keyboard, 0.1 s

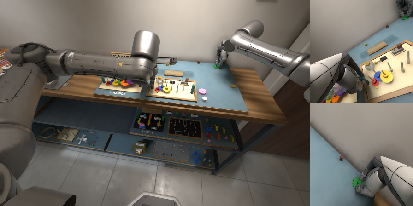R 371 395 676, 0 100 0, -1 0 100, 5, tips 16 36 134, 17 66 136, 7 47 80, -11 44 71. L -12 368 473, 0 100 0, 1 0 -100, 2, tips 16 -37 134, 17 -63 135, 7 -48 69, -11 -46 61. Base. Camera 1296, 0 74 68, 100 0 0

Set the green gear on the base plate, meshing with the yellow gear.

R> x5 thumb 0 1 0 index 0 -2 0 L> x1 thumb 0 2 0 index 0 -1 0
